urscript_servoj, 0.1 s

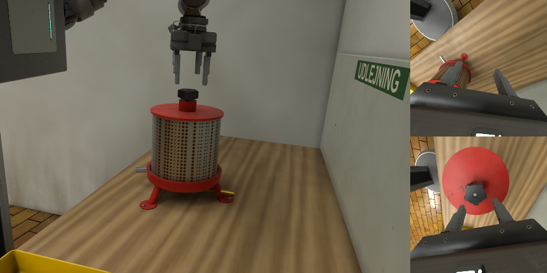R joints 123 -3 -123 84 -59 36 -102, 545 -23 331, 0 0 -100, 99 16 0, 61. L joints 125 30 -121 107 -69 25 107, 511 242 332, 0 -1 -100, 84 54 -1, 72. Torso joints 746. Base. Camera 600 -858 426, -1 96 -28, 100 3 7
servoj([2.1447, -0.0474, -2.1406, 1.4733, -1.0257, 0.6253, -1.7789]) # right
rq_move(114) # right
servoj([2.1788, 0.5175, -2.1171, 1.8704, -1.2028, 0.4380, 1.8622]) # left
rq_move(88) # left
set_torso([0.746])
set_base([0.000, 0.000, 0.0000])

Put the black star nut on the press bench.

servoj([2.1391, -0.0830, -2.1196, 1.4594, -1.0334, 0.6273, -1.7417]) # right
rq_move(78) # right
servoj([2.1784, 0.5137, -2.1162, 1.8687, -1.2031, 0.4389, 1.8643]) # left
set_base([0.000, 0.000, -0.0001])
